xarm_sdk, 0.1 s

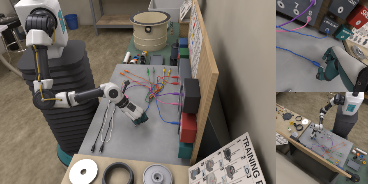R 410 -435 818, 9 11 -99, 80 -60 0, 18, tips 17 24 106, 17 69 107, 6 44 74, -10 40 66, -21 39 60. Base. Camera 341 -1115 1583, 9 76 -64, 99 -16 -5
arm.set_servo_cartesian([410.4, -434.9, 818.2, 179.9, -8.1, 53.2])
arm.set_gripper_position(155)
arm.move_thumb(16.9, 23.7, 106.4)
arm.move_index(17.1, 68.6, 107.5)
arm.move_middle(6.3, 43.9, 73.9)
arm.move_ring(-9.6, 40.4, 65.5)
arm.move_little(-21.2, 38.6, 59.7)
base.move(0.0, 0.0, 0.0)

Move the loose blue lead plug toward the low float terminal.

arm.set_servo_cartesian([416.6, -426.5, 805.7, 179.8, -8.0, 53.2])
arm.set_gripper_position(153)
arm.move_index(17.0, 67.2, 107.5)
arm.move_middle(6.3, 44.0, 73.7)
arm.move_ring(-9.7, 40.3, 64.8)
arm.move_little(-21.0, 38.6, 59.9)
base.move(0.1, 0.1, 0.0)
